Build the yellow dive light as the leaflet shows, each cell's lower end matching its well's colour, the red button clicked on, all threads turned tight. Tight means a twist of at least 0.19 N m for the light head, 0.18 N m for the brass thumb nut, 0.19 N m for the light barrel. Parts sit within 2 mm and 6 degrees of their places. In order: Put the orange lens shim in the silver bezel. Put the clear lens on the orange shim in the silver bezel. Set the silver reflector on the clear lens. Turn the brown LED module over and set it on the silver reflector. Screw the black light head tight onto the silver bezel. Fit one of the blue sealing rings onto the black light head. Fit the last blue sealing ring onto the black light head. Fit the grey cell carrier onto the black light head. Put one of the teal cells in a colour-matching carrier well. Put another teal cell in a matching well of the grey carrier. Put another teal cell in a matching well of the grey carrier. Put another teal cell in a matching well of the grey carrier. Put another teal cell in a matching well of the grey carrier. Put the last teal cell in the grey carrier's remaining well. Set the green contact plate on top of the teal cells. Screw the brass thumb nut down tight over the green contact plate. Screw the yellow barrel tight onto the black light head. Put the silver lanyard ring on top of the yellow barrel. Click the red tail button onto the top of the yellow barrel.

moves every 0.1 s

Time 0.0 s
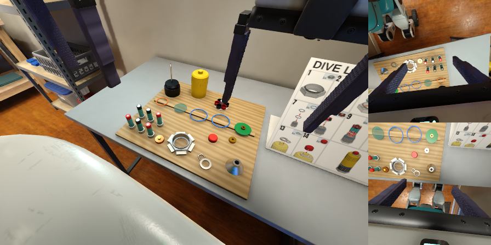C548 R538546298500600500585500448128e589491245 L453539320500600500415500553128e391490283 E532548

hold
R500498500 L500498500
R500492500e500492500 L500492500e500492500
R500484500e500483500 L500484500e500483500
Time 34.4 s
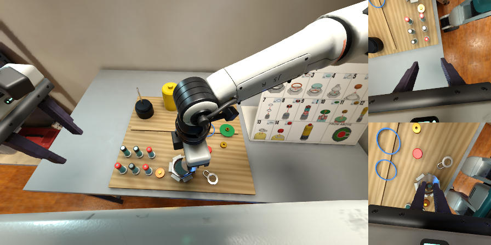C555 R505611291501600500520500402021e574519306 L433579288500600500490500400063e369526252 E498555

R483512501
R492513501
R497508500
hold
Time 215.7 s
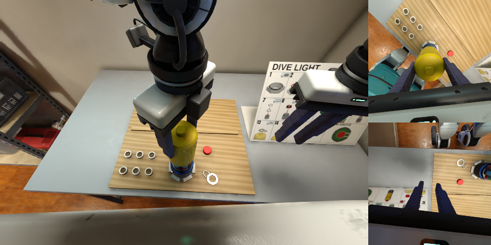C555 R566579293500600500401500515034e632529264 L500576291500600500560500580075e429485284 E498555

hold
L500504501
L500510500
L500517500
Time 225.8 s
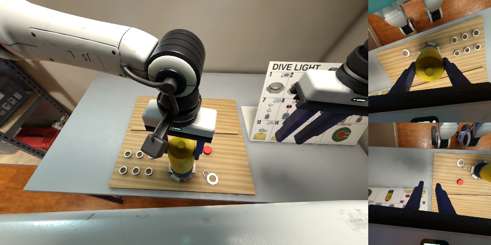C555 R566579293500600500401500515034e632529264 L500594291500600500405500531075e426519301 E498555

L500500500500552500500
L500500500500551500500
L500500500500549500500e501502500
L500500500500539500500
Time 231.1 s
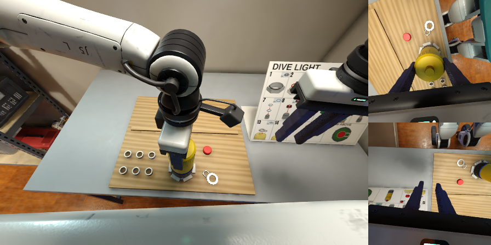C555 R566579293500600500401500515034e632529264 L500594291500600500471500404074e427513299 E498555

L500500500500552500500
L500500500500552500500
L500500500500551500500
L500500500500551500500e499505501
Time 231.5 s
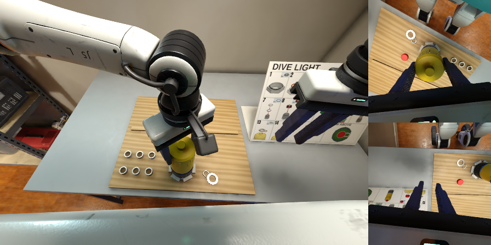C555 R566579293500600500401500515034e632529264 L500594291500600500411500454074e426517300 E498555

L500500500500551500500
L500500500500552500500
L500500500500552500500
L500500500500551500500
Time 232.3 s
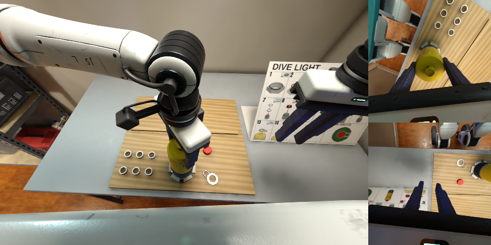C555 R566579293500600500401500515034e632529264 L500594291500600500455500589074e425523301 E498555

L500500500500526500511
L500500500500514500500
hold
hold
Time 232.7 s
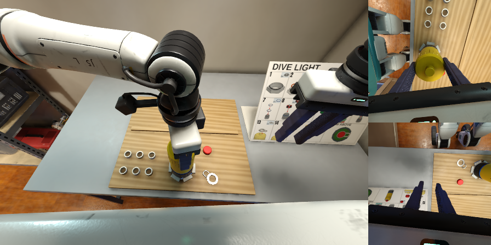C555 R566579293500600500401500515034e632529264 L500594291500600500479500598080e425524301 E498555

hold
hold
L500500500500496500500
L500500500500478500500
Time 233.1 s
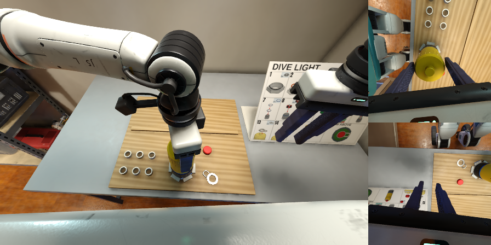C555 R566579293500600500401500515034e632529264 L500594291500600500476500597085e425524301 E498555

L500500500500459500500e499493499
L500500500500450500500
L500500500500448500500
L500500500500448500500
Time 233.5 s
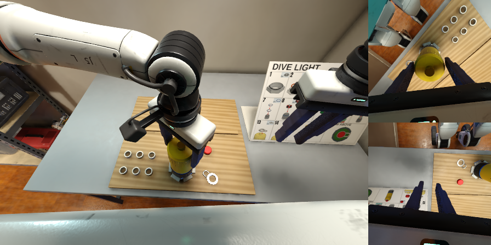C555 R566579293500600500401500515034e632529264 L500594291500600500419500558085e426521301 E498555

L500500500500449500500e501490498
L500500500500449500500
L500499500500449500500
L500499500500448499500
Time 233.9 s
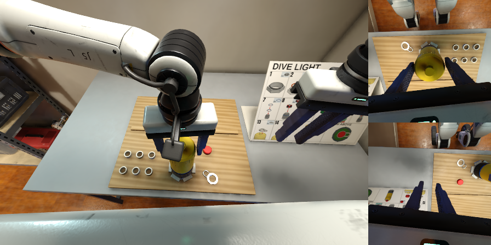C555 R566579293500600500401500515034e632528264 L500594291500600500401500483085e426517300 E498555

L500500500500448499500
L500500500499449500500e501491498
L501500500499449500500
L501500500500449500500
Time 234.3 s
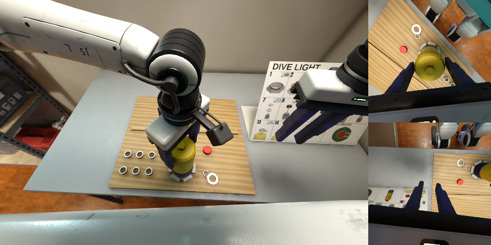C555 R566579293500600500401500515034e632528264 L500594291500600500443500418085e426514299 E498555

L500500500500449500500
L500500500500448500500
L500500500500448500500e502489497
L500500500500449500500
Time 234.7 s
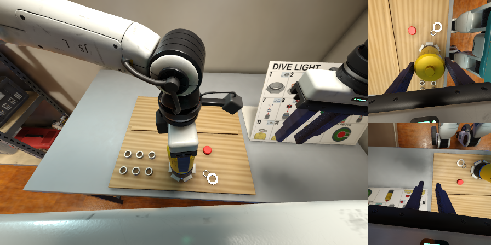C555 R566579293500600500401500515034e632529264 L500594291500600500520500402085e427510298 E498555

L500500500500449500500
L499500500500449500500
L500500500500449500500e503486495
L500500500500448500500
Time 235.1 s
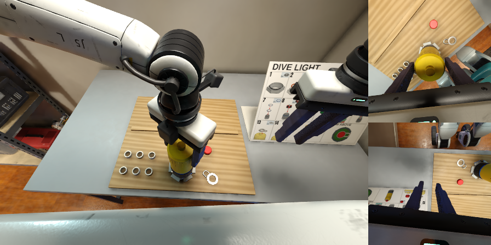C555 R566579293500600500401500515034e632529264 L500594291500600499583500445085e428505297 E498555

L500500501501450500500
L500500500500461500500
L500500499500474500500
L500500500500487500500
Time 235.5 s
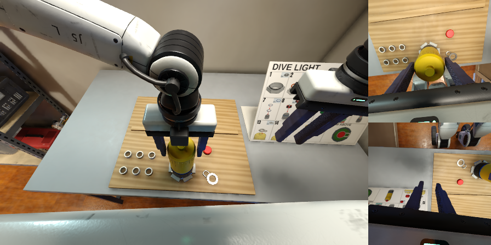C555 R566579293500600500401500515034e632529264 L500594291500600500600500502085e429501295 E498555

hold
hold
L500500500500500500477
hold
hold
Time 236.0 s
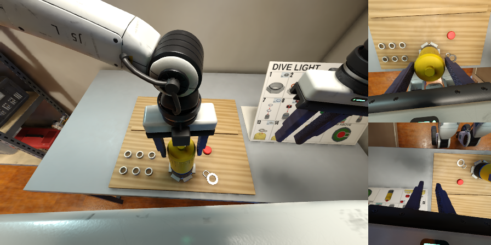C555 R566579293500600500401500515034e632529264 L500594291500600500600500506085e429501295 E498555

hold
hold
hold
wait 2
L500500500500523500500
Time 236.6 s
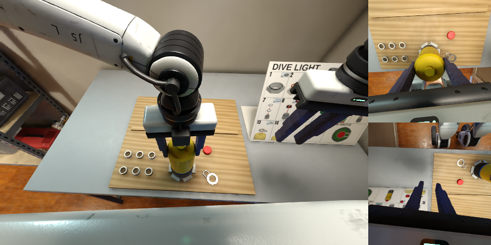C555 R566579293500600500401500515034e632529264 L500594291500600500600500501075e429501295 E498555

L500500500500546500500
L500500500500553500500
L500500500500553500500e497511504
L500500500500553500500
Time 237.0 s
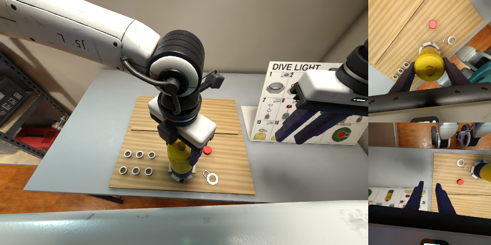C555 R566579293500600500401500515034e632529264 L500594291500600500569500428075e428506297 E498555

L500500500500553500500
L500500500500554500500
L500500500500554500500e499507502
L500500500500553500500
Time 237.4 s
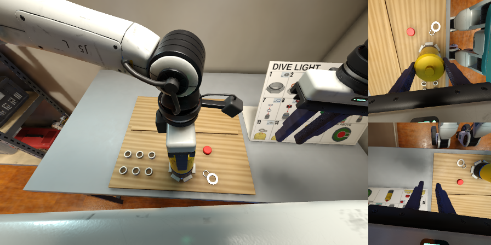C555 R566579293500600500401500515034e632528264 L500594291500600500494500400075e427511299 E498555

L500500500500553500500
L500500500500553500500
L500500500500554500500
L499500500500554500500
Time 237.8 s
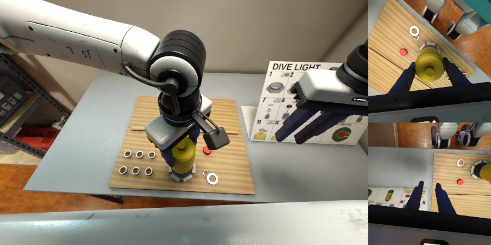C555 R566579293500600500401500515034e632529264 L500594291500600500422500437075e426515300 E498555

L500500500500553500500e498507502
L500500500500553500500
L500500500500553500500
L500500500500553500500
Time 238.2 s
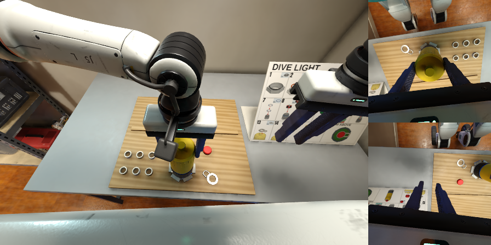C555 R566579293500600500401500515034e632529264 L500595291500600500401500514075e426519301 E498555

L500500500500554500500e498506501
L500500500500554500500
L500500500500551500500
L500500500500540500500
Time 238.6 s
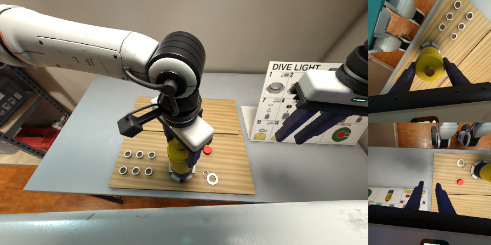C555 R566579293500600500401500515034e632529264 L500595291500600500440500580075e426522301 E498555

L500500500500527500500e499500500
L500500500500515500500
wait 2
L500500500500501500510
hold
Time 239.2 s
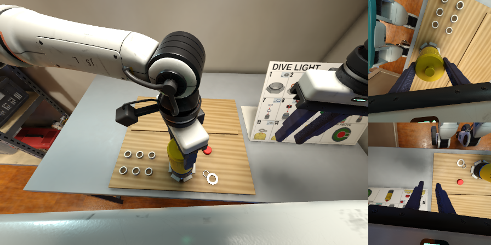C555 R566579293500600500401500515034e632529264 L500595291500600500455500589075e426523301 E498555

hold
hold
hold
hold
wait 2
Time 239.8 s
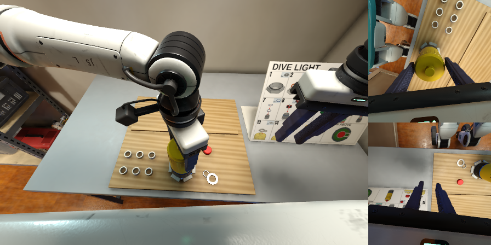C555 R566579293500600500401500515034e632529264 L500595291500600500456500590085e426523301 E498555

R500500500500478500500 L500492500500498500500
R500500500500455500500 L500482500500495500500
R500500500500447500500 L500471500500492500500
R500500500500447500500e500498499 L499464500500490500500
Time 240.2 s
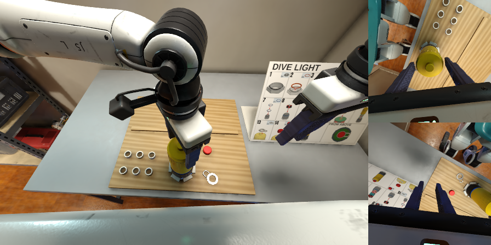C555 R566579293500600500408500462034e632530264 L500587291500600500449500586085e425519300 E498555

R500500500500447500500 L495463500500489500500
R500500500500447500500 L489466500500488500500
R500500500500447500500 L479475499499488500500
R500500500500446500500 L469486499499488500500
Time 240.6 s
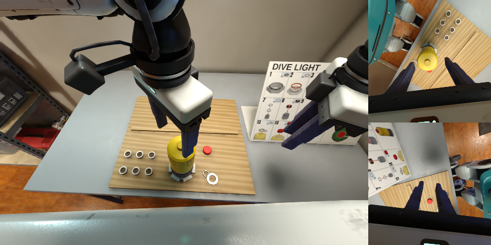C555 R566579293500600500465500406034e632530264 L494572291500600500435500576085e419511297 E498555

R499500500500446500500 L461497499500487500500e461498484
R500500500500447500500 L455504498500487500500e455502479
R500500500500447500500 L452507498499487501500
R500500500500447499500 L451507498499488501500
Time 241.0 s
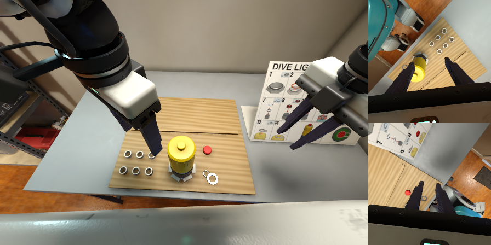C555 R566579293499600500545500411034e632531264 L475573290501600500421501561085e400513288 E498555

R500500500500447499500e500498501 L451507498500488501500
R500500500500447500500 L452507498500487501500
R500500500500447500500 L452507498500487501500
R500501500500450500520 L452507499500488501500
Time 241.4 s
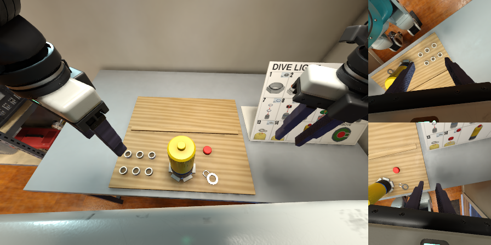C555 R566579294500600500596500472034e632532264 L454576289501600500410500544085e381520272 E498555

R495505498500467500500 L455506499500489501500
R490510497500484500500 L461505499500490501500e477509461
R485517495500489499500 L470504499500492501500
R480523494500487500500 L479503499500494501500
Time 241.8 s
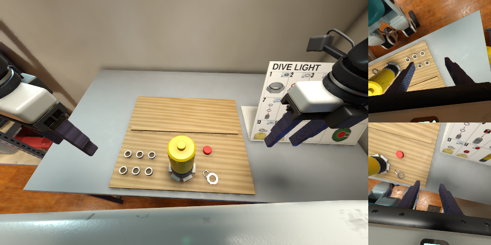C555 R562583292500600500600500508054e631534268 L436578288501600501405500530085e370525255 E498555

R475527493500485500500 L489502500
R473529492501483500500
R473530492501483500500
R473530492500483501500e482513522
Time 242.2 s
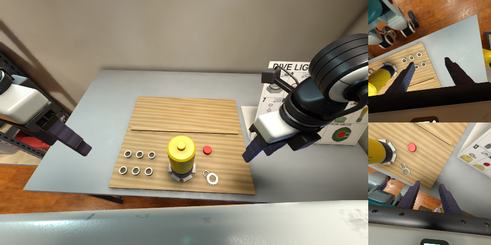C555 R550596289501600500595499532054e623540278 L433579288500600500404500528085e369526252 E498555

R472529492500483501500
R472529491500483500500
R473529491500483500500
R473529492500483501500
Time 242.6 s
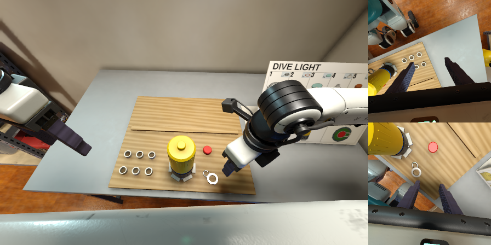C555 R538609285501600500583500556054e612547289 L434579288500600500404500528085e369526252 E498555

R475527492500484501500
R478524493500486501500
R483519495501489501500
R488513496501492500500
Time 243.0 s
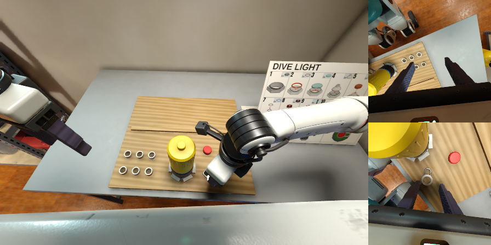C555 R528620282500600500568500573054e602554294 L434579288500600500404500528085e369526252 E498555

R493506498500496500500
hold
hold
hold
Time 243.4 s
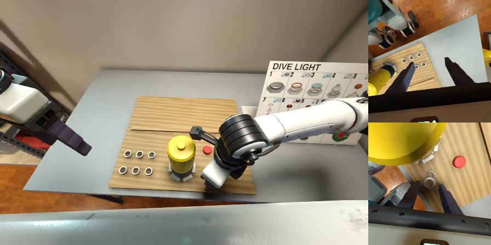C555 R526622281500600500566500575054e600555295 L434579288500600500404500528085e369526252 E498555

R500505500
R500510500500501500500
R500512501
R500512501
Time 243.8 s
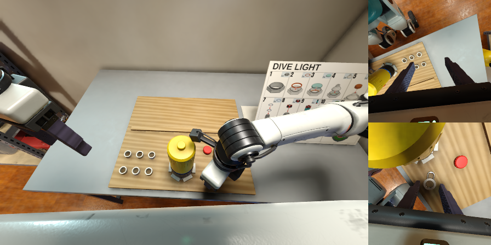C555 R526625282500600500566500575054e600557295 L434579288500600500404500528085e369526252 E498555

R500510500
R500507500
hold
hold
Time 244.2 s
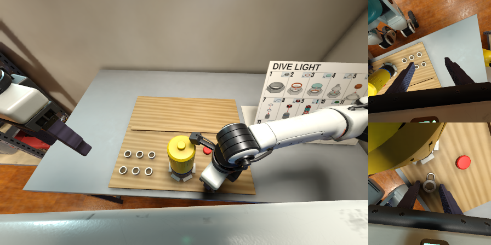C555 R526628281500600500566500575054e600559294 L434579288500600500404500528085e369526252 E498555

R500500500500500500471
hold
hold
hold
hold
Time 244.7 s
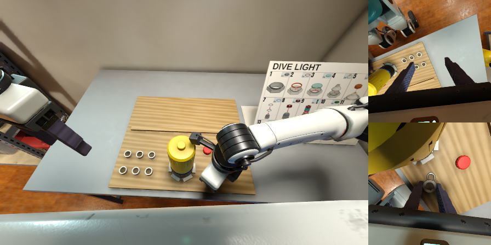C555 R526628281500600500566500575037e600559294 L434579288500600500404500528085e369526252 E498555

hold
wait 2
R500491500500503500500
R500481500500506500500
R500469500500508500500
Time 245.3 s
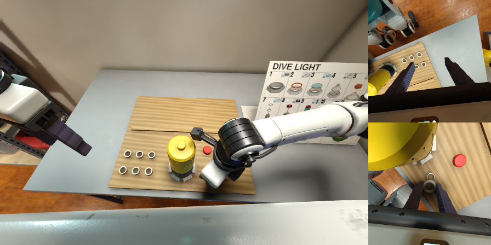C555 R526623281500600500571500571037e600557295 L434579288500600500404500528085e369526252 E498555

R500461500500511500500
R499454500500513500500
R500451500499514500500
R500450500499514500500e496467508
